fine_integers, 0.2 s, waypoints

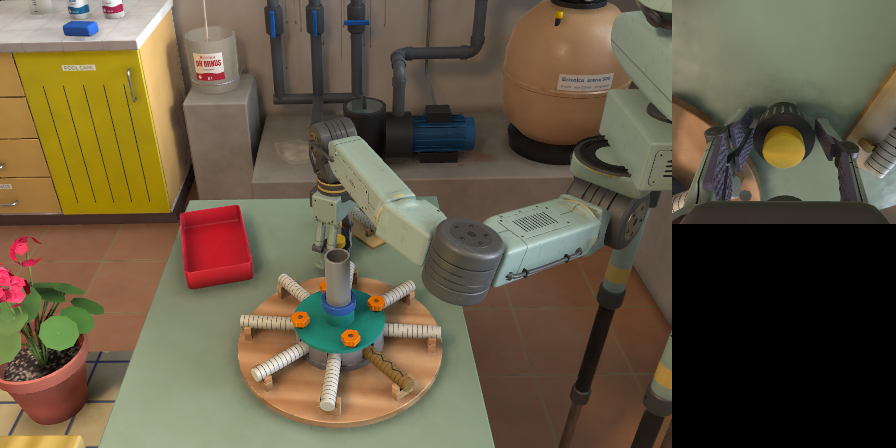R 687 -77 24, 0 0 -100, -44 -90 0, 70. Base. Camera 626 929 775, 5 -83 -56, -100 -4 -2
68693,-7746,2369,30569,-7061,24,7027,0,0,0

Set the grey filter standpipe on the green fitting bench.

68696,-7744,2526,30561,-7053,-5,7030,-26,-11,-1
